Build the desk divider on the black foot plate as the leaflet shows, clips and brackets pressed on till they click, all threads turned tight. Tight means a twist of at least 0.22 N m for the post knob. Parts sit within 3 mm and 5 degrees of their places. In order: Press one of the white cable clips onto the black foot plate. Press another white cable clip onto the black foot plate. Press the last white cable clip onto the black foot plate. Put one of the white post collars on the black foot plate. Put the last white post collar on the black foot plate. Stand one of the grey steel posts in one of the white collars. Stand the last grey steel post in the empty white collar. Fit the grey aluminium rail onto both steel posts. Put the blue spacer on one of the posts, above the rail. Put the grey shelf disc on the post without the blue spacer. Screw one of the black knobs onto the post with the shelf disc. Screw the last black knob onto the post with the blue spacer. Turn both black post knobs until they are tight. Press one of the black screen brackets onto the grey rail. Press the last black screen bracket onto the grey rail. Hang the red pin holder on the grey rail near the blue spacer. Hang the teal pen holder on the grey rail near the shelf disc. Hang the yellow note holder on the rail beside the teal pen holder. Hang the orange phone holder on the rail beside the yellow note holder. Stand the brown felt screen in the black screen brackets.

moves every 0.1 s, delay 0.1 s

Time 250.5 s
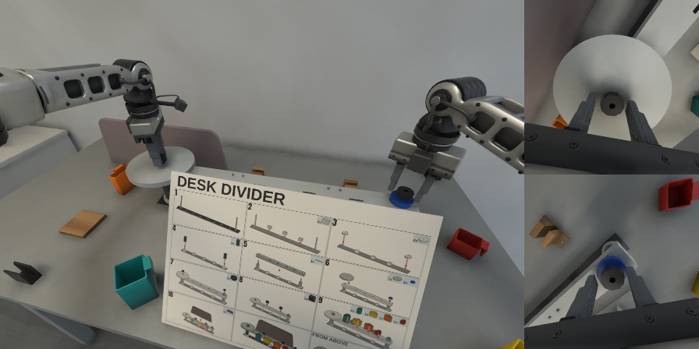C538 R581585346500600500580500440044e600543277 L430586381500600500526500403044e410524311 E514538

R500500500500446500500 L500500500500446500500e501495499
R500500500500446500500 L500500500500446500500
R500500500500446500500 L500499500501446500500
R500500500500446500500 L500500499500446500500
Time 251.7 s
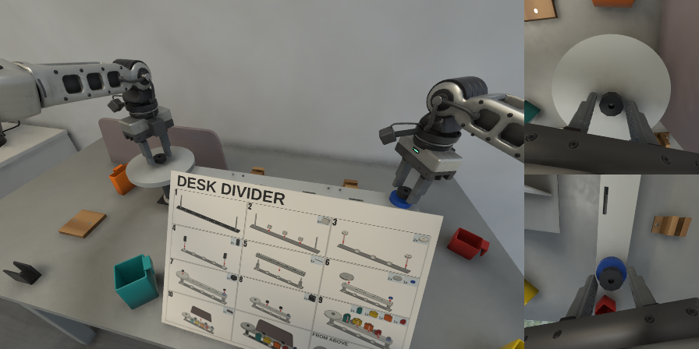C538 R581585346500600501480499598044e601538277 L430585381500600500544500590044e411521312 E514538

R500500500500446500500 L500500500500446501500
R500500500500445500500 L500500500500446500500e502494500
R500500500500445499500 L500500500501446500500
R500500500500446499500 L501500500501446500500
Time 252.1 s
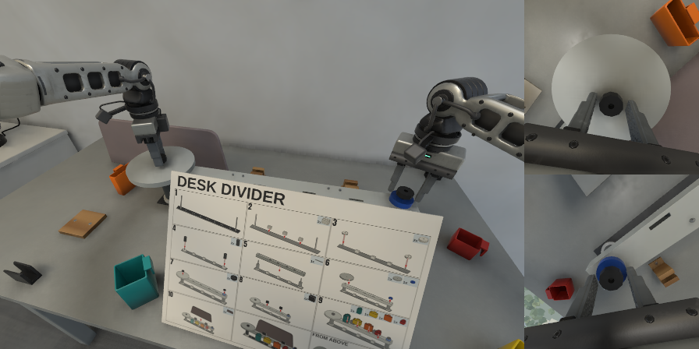C538 R581586346500600500415500553044e601538277 L430586381500600500465500594044e412520312 E514538

R500500500500458500500 L501500500500458500500
R500500500500480500500 L500499500500479500500
R500500500500495500500
hold
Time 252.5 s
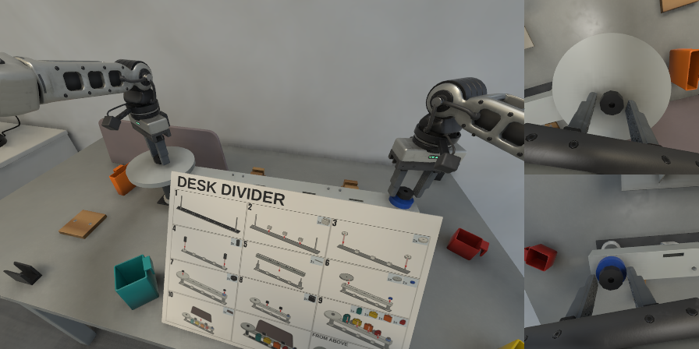C538 R581586346500600501400500507044e601537277 L430586381499600500425499567044e412519312 E514538

R500500500500500500483 L500500500500501500483
hold
hold
hold
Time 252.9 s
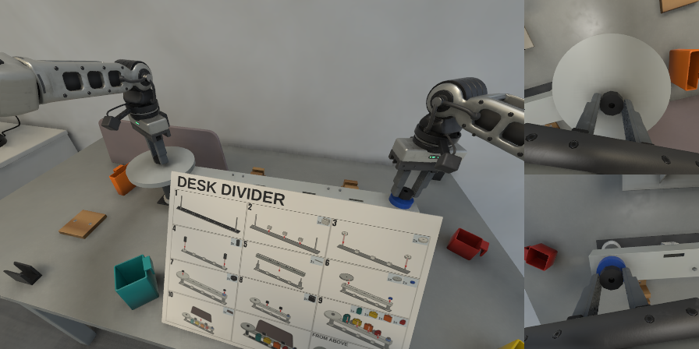C538 R581586346501600501400501507032e601537277 L430586381499600500426499567032e412519312 E514538

R499500500500512500500 L500500500500512500500
R499500500500534500493 L500500500500533500493
R499500500500549501504 L500500500499549500504
R499500500500553501500 L500500501499554500500
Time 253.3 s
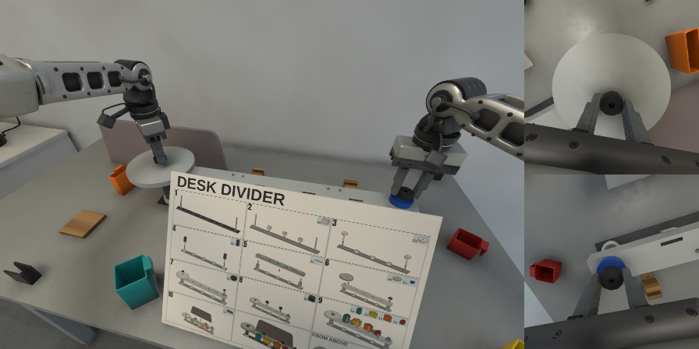C538 R581586346501600501408501539032e601537277 L430586381500600501451499587032e411519311 E514538

R499500500500554501500e499506500 L500500501499554500500
R499500500500554501500 L500500501500554500500
R499500500500554501500 L500500501500554500500
R499500500501554501500 L500500501500554500500
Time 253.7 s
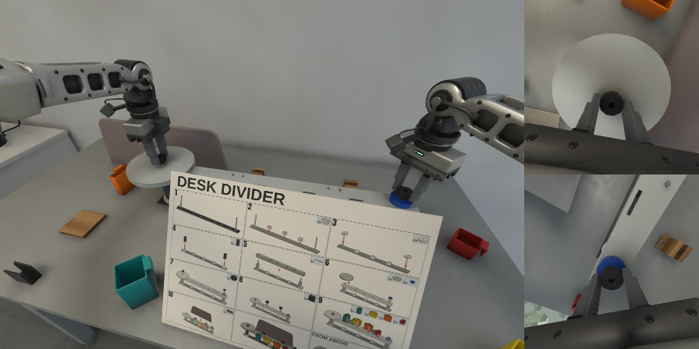C538 R581586346501600500463500593032e601538277 L430586381499600500529500596032e411521312 E514538

R499500500501555500500 L500500501500554500500
R499500501501555500500 L500500501499554500500e502500500
R499500501501554500500 L500500501499554500500
R499500501501554500500 L500500501500554500500
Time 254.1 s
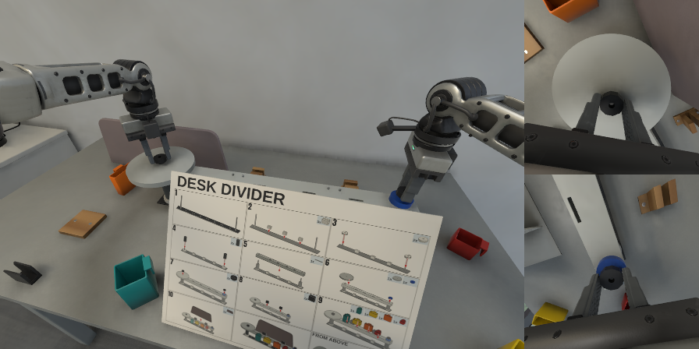C538 R581586346501600500543500590032e601539277 L430586380500600500589500545032e411522312 E514538

R499499501501554500500 L500500501500555500500
R499499501501554500500 L500500501500555500500
R499499501501554500500 L500500501500554500500
R499499501501554500500 L500500501500554500500
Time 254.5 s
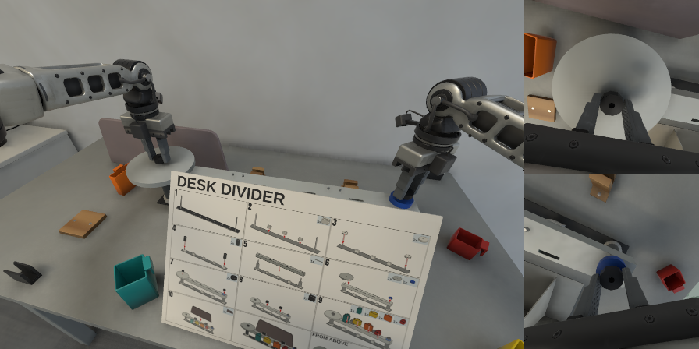C538 R581586345500600499595500532032e600541277 L430586380499600500594500467032e411523312 E514538

R499499501501554500500 L500500501500554500500
R499499501501555500500 L500500501500554500500e500498499
R499499501501555500500 L500500501500554499500
R500499501501554500500 L500500501500555500500
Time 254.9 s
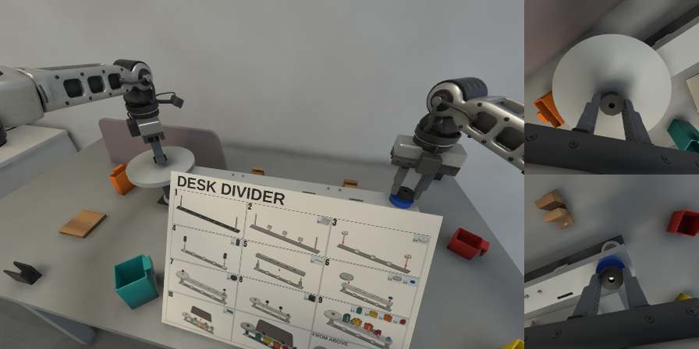C538 R581586345500600500588500453032e600542277 L430586380499600500541500409032e410523312 E514538

R500499501500554500500 L500500501500555500500
R500499501500554500500 L500500501499554500500
R500499501500554500500 L500500501499554500500
R500499501500554500500e497507500 L500499501500554500500
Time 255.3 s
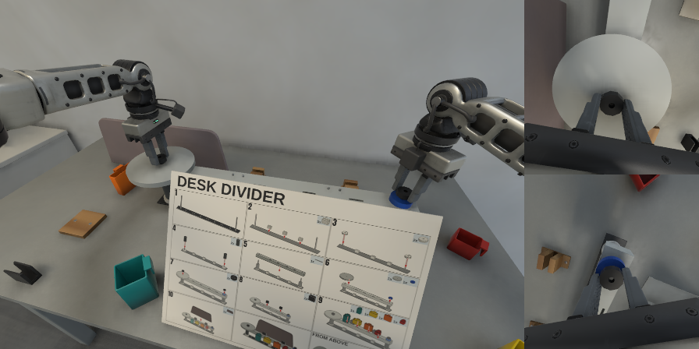C538 R581586346500600500528500404032e600543277 L430586381499600500462500407032e410524311 E514538

R500499501500555500500 L500499500500554500500
R500499501500555500500 L500499500500554500500
R500499500500554500500 L500499500499554500500
R500499500500554500500 L500499500499555500500e502499501
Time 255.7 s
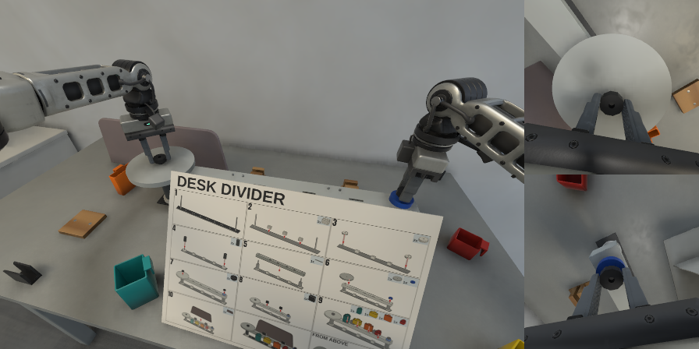C538 R581586346500600500449500414032e599546277 L430586381500600500407500463032e410525311 E514538

R500499500500542500500 L500499500500543500500
R500499500500521500500 L500499500500521500500
hold
hold
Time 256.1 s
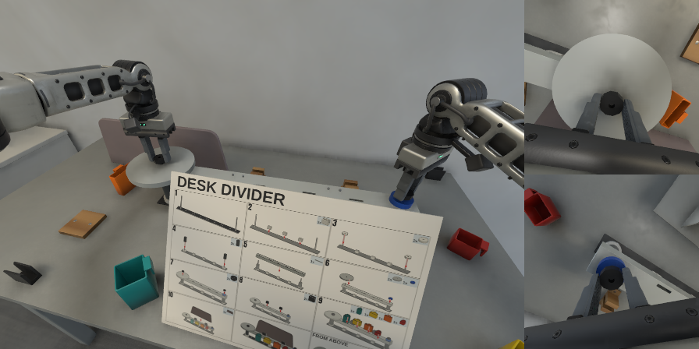C538 R581586346500600500415500447032e598547277 L430586380500600500401500511032e410525311 E514538

R500499500500500500512 L500499500500500500512
hold
hold
hold
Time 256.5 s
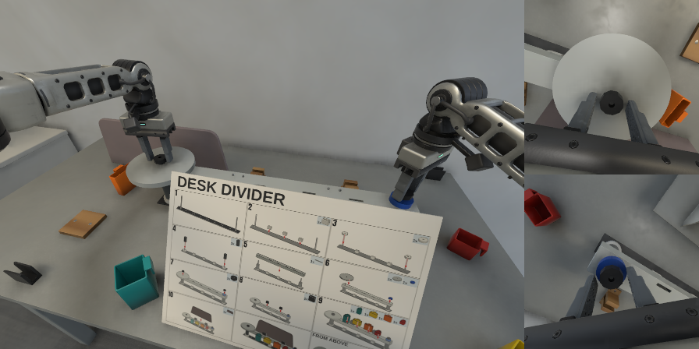C538 R581586346500600500415500448044e598547278 L430586381500600500401500511044e410525311 E514538

R500500500500496500500 L500501500500499500500
R500500500500477500500 L500501500500495500500
R500500500500457500500 L500500500500490500500
R500500500500448500500 L500500500500488500500
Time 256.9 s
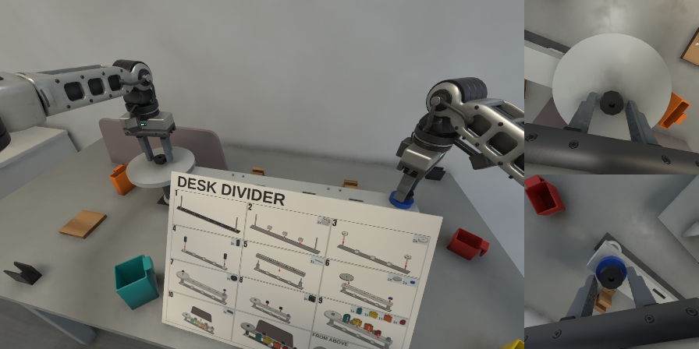C538 R581586346500600500429500429044e598547278 L430586381500600500400500506044e410525311 E514538

R500500500500447500500 L500500500500488500500
R500500500500446500500 L500500500500488500500
R501500500500446500500 L500500500500488500500
R501500500500446500500 L500500500500488500500
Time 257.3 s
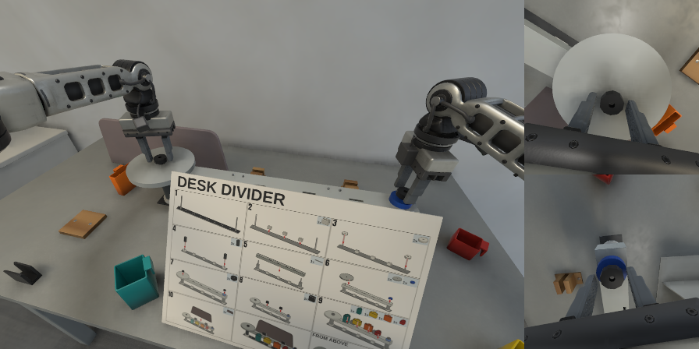C538 R581586346500600500501500400044e599545277 L430586381500600500401500488044e410525311 E514538

R500500500500446500500 L500500500500488500500
R499500500500446500500 L500500500500489500500
R500500500500446500500 L500500500500489500500
R500500500500446500500 L500500500500488500500
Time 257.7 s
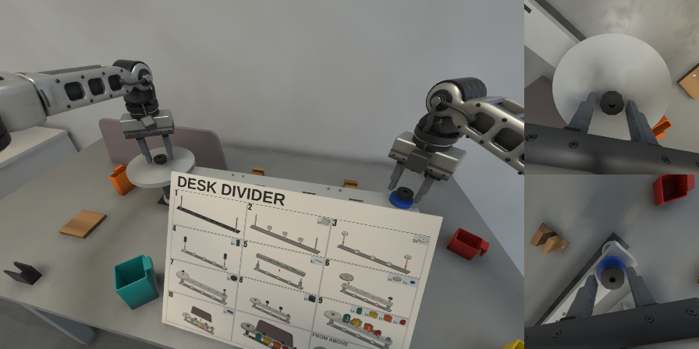C538 R581586346500600500573500432044e600543277 L430586381500600500404500471044e410525311 E514538

R500500500500446500500 L500500500500488500500
R500500500500446500500 L500500500500488500500
R500500500500446500500 L500500500500488500500
R500500500500446500500 L500500500500488500500
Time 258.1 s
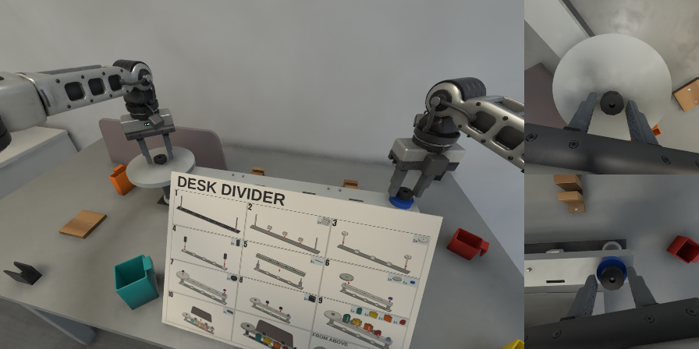C538 R581586346500600500600500506044e600541277 L430586381500600500411500454044e410525311 E514538

R500500500500446500500 L500500500500489500500
R500500500500446500500 L500500500500489500500
R500500500500446500500 L500500500500488500500
R500500500500446500500 L500500500500488500500
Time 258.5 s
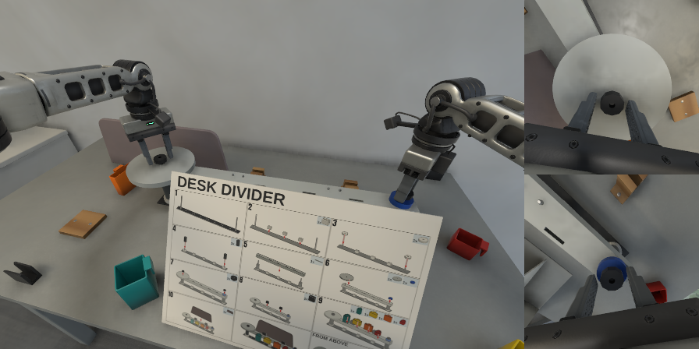C538 R581586346500600500565500576044e600540277 L430586381500600500421500439044e410525312 E514538

R500500500500445500500 L500500500500488500500
R500499500500445500500 L500500500500488500500
R500499500500446500500 L500500500500489500500
R500500500500446500500 L500500500500489500500
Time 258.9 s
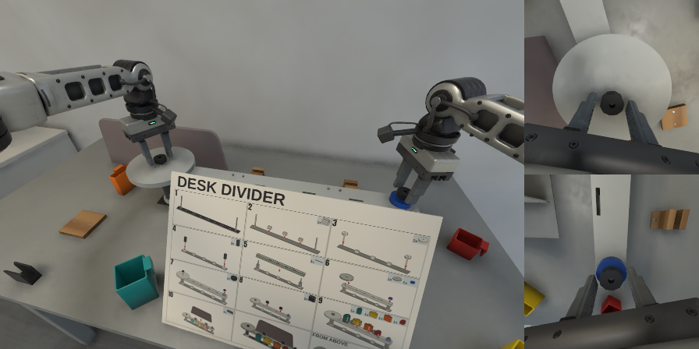C538 R581585346501600500489500599044e601538277 L430586381500600500433500426044e410525312 E514538

R500500500500446500500 L500500500500488500500e501496500
R500500500500446500500 L500500500500488500500
R500500500500446500500 L500499500501488500500
R500500500500446500500 L500500500500488500500
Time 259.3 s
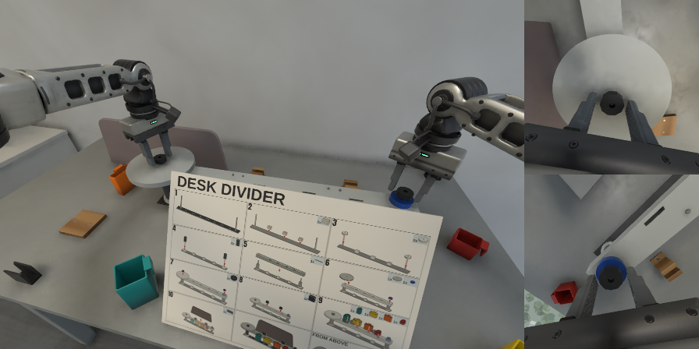C538 R581586346500600501421500561044e601537277 L430586381500600500447500415044e410524312 E514538

R500500500500450499500 L500500500500489500500
R500500500500468499500 L501500500500494500500
L500500500500498500500
hold
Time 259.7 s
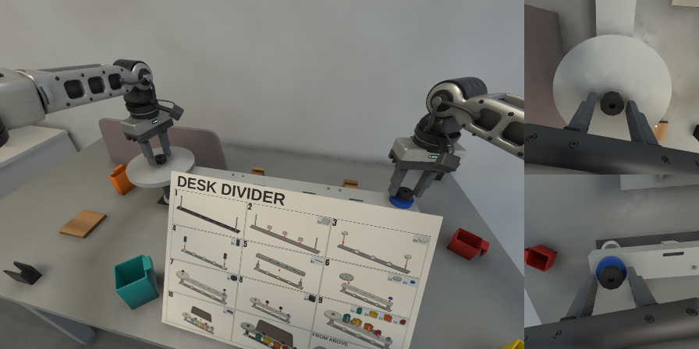C538 R581585346501600501400501507044e602537277 L430586381500600500459500409044e410524312 E514538

R500500500499500500460 L500500500500500500483
R500500500499500500460
R500500500500500500460
R499500500500500500490
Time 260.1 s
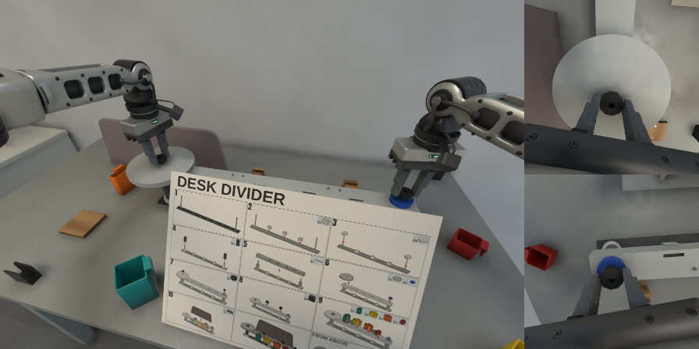C538 R581585346501600500400501507033e601536277 L430586380500600500459500409033e410524312 E514538

R499500500500504500490
R499500500500523501490 L500500501500501500493
R499500500500543501500 L500500501500502500500
R499500500500552500500 L500500501501502500504
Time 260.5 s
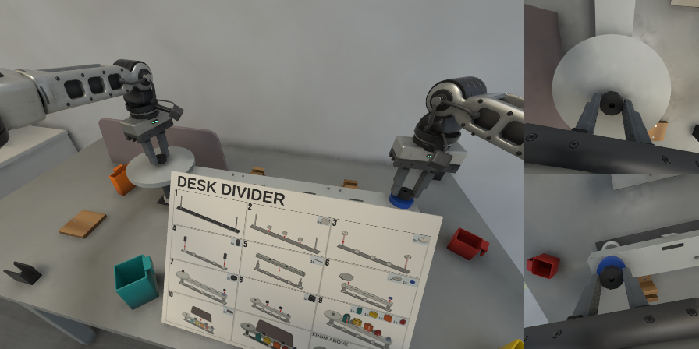C538 R581585346501600500405501530033e601537277 L430586381499600500458499409033e410524312 E514538

R499500500501554500500 L500500501501502500500
R499500500501554500500e500507499 L500500501500503500500
R499500500501554501500
R499500500501554501500 L500500501500502500500
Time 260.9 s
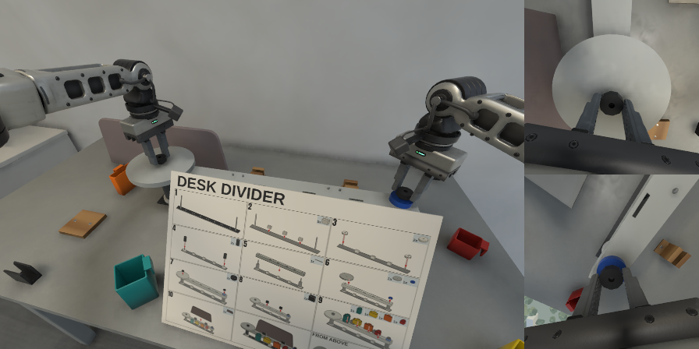C538 R581585346501600500455501589033e601538277 L430585381499600500455500411033e410524312 E514538

R499500500501554501500 L500500501500503500500
R499500501501554501500
R499500501501555501500 L500500501500502500500
R499500501501555500500 L500500501500503500500
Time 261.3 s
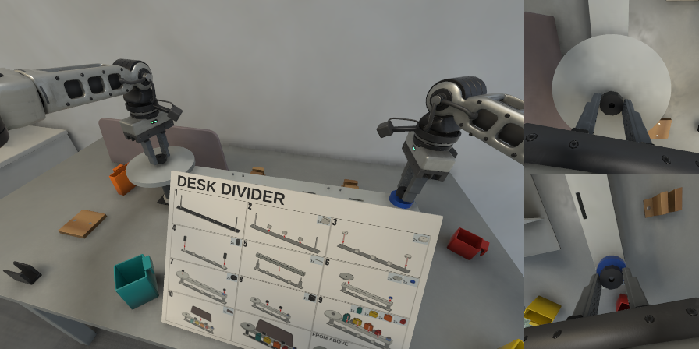C538 R581585346501600499533500594033e600539277 L430585381499600500453500412033e410524312 E514538

R499500501501554500500
R499500501501554500500 L500500501500502500500
R499500501501554500500 L500500501500503500500
R499500501501554499500
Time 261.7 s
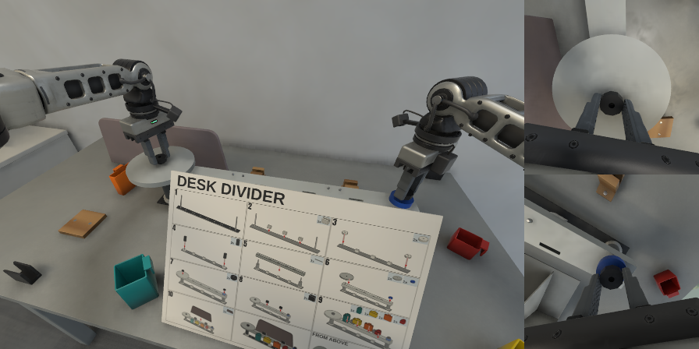C538 R581585346500600499591500541033e600540277 L430585381499600500450500414033e410524312 E514538

R499500501501554499500 L500500501500502500500
R499500501501555499500 L500500501500502500500
R499500501501555499500 L500500501500503500500
R500500501500554499500
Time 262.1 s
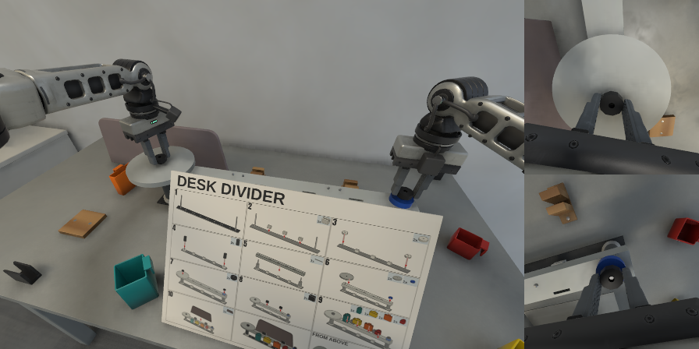C538 R581585346500600500593500462033e600542277 L430585381499600500447499415033e410524312 E514538

R500500501500554500500 L500500501500502500500
R500500501500554500500 L500500501500502500500
R500500501500554500500 L500500501500503500500
R500500501500554500500
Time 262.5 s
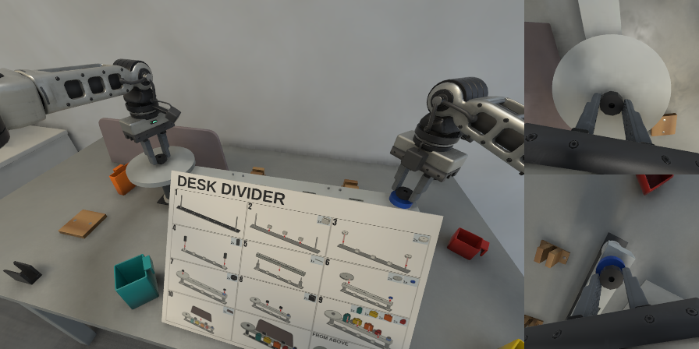C538 R581585346500600500537500407033e600543277 L430585381499600500444500417033e410524312 E514538

R500500501500554500500 L500500501500502500500
R500500501500555500500 L500500501500503500500
R500500501500552500500e496507501
R500499500500533500500
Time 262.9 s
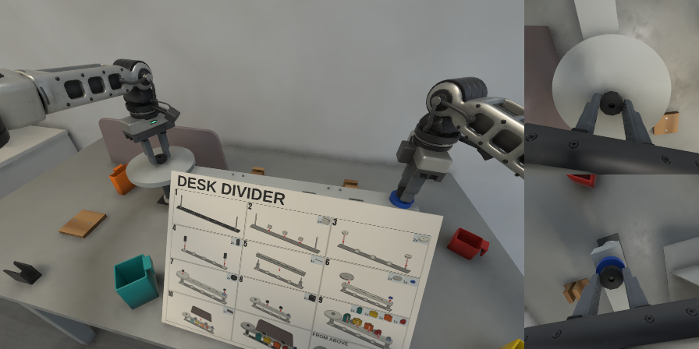C538 R581585346500600500460500408033e599545277 L430585381499600500441500419033e410524312 E514538

R501500500500514500500
hold
hold
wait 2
L500500501500512500500
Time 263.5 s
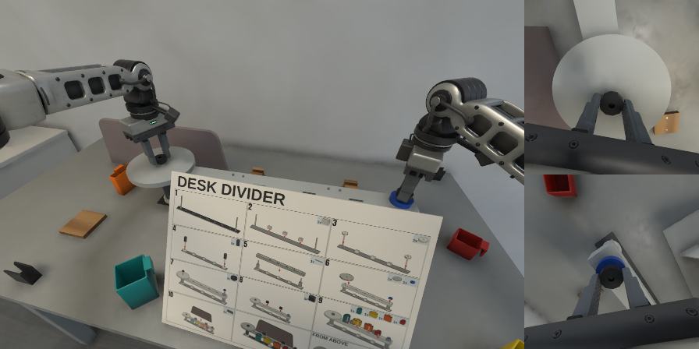C538 R581586346500600500443500418033e598546277 L430586381500600500441500419033e410524312 E514538

L500500501500522500500
L500500501500517500500
hold
hold
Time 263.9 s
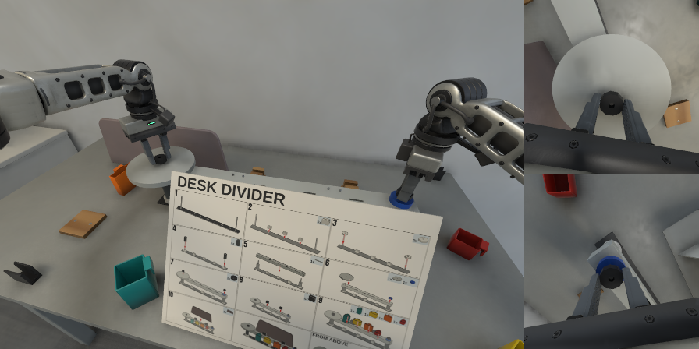C538 R581586346500600500443500418033e598546277 L430586381500600500426500433033e410525312 E514538

L500500501500512500500
L500500501500522500500
L500500501500516500500
L500500501500506500500
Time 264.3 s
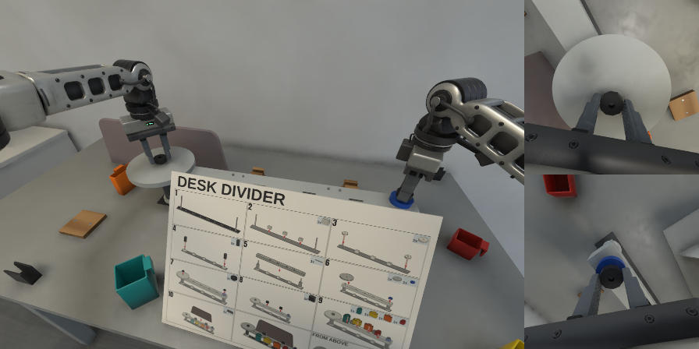C538 R581586346500600500443500418033e598546277 L430586381500600500416500446033e410525312 E514538

hold
hold
L500500501500512500500
L500500501500522500500
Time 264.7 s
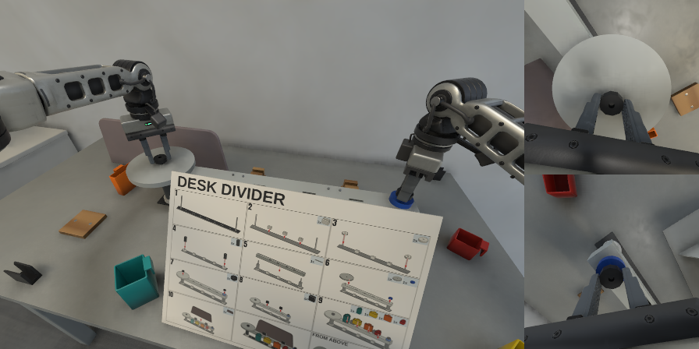C538 R581586346500600501443500418033e598546277 L430586381500600500413500450033e410525312 E514538

L500500501500516500500
hold
hold
L500500501501512500500
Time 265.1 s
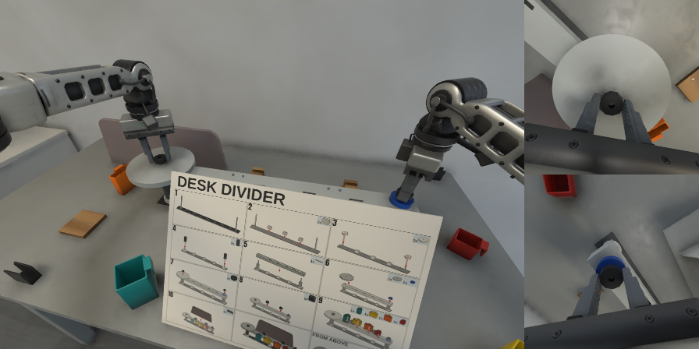C538 R581586346500600500443500418033e598546277 L430586381500600500405500469033e410525312 E514538

L500500501501522500500
L500500501500517500500
hold
hold
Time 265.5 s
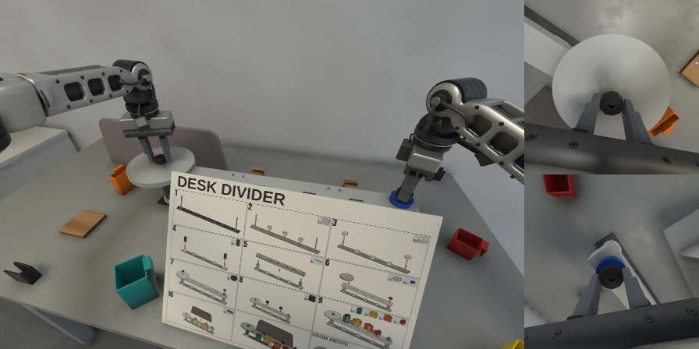C538 R581586346500600500443500418033e598546277 L430586381500600500401500489033e410526312 E514538

hold
L500500501501500500511
hold
hold
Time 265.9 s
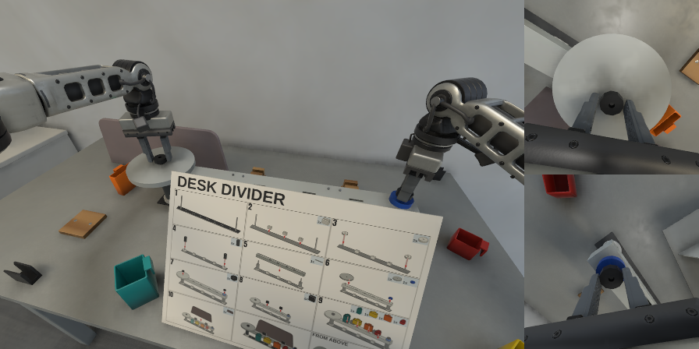C538 R581586346500600500443500418033e598546277 L430586381500600500401500490044e410526311 E514538

hold
L500500499500491500500
L500500499500474500500
L500500500500462500500e502497502
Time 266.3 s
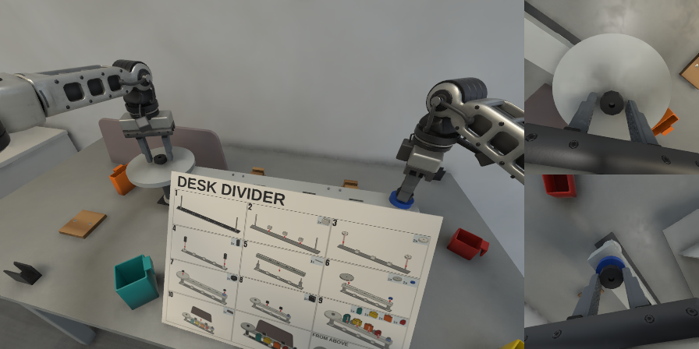C538 R581586346500600500443500418033e598546277 L430586381500600501402500480044e410526311 E514538

L500500500500459500500
L500499500500458500500
L500499500500458500500
L500500500500458500500
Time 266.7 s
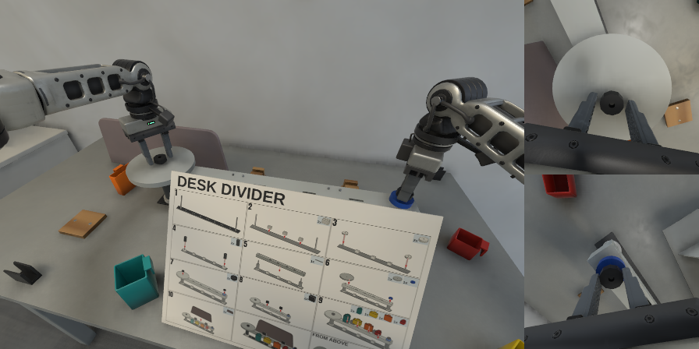C538 R581586346500600500443500418033e598546277 L430586381500600500432500427044e410525311 E514538

L500500500500458500500
L500500500500468500500
L501500500500484500500
hold
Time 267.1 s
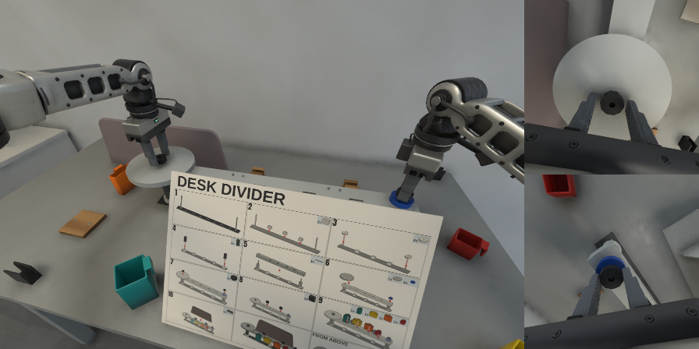C538 R581586346500600500443500418033e598546277 L430586381500600500478500403044e410524311 E514538

L500500500
L500500500500501500484
hold
hold
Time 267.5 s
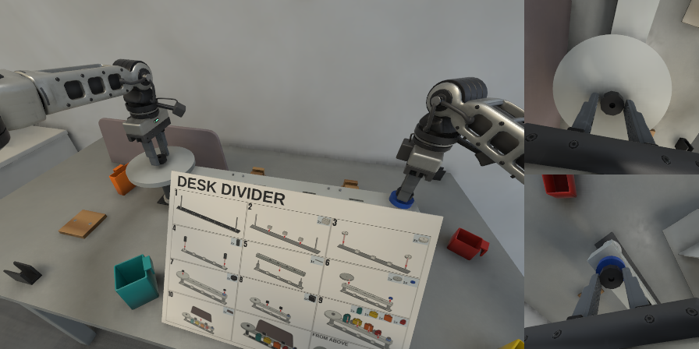C538 R581586346500600500442500418033e598546277 L430586381500600500479500402033e410525312 E514538

hold
L500500501501506500500
L500500501501517500493
L500500501500519500500
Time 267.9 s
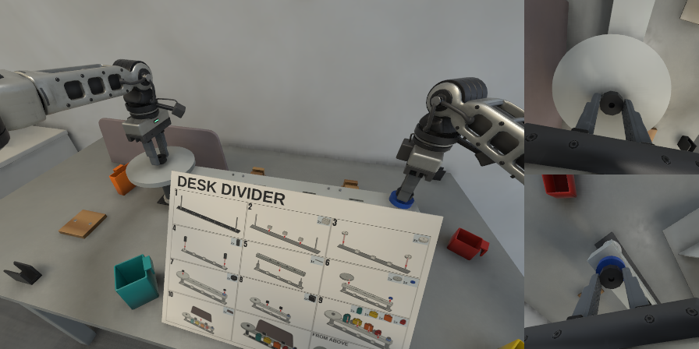C538 R581586346500600500442500418033e598546277 L430586381500600500472500404033e410525312 E514538

L500500501500511500504
hold
hold
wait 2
L500500501500511500500e501496499
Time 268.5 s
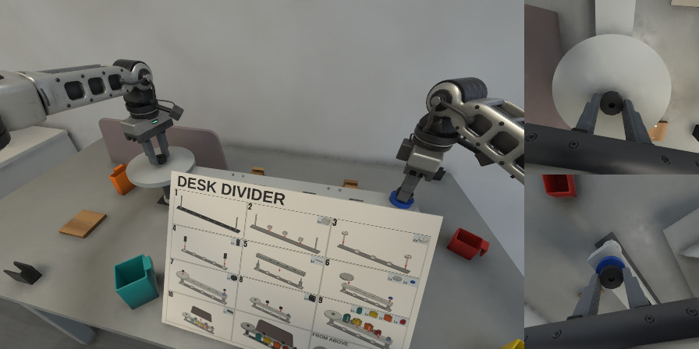C538 R581586346500600500442500418033e598546277 L430586381500600500459500409033e410525312 E514538

L500500501500521500500
L500500501500516500500
L500500501500506500500
hold
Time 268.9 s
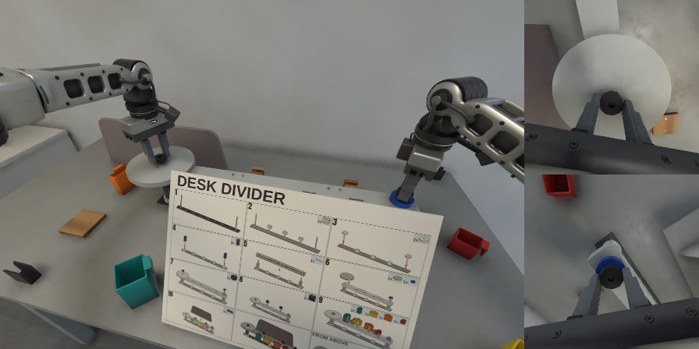C538 R581585346500600500442500418033e598546277 L430585381500600500442500419033e410524312 E514538

hold
L500500501500512500500
L500500501500522500500
L500500501500516500500
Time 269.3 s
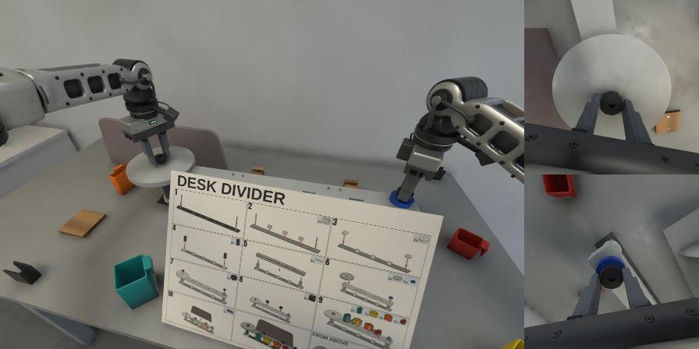C538 R581585346500600501442500418033e598546277 L430585381500600500436500424033e410524312 E514538

hold
hold
L500500501500512500500
L500500501500522500500
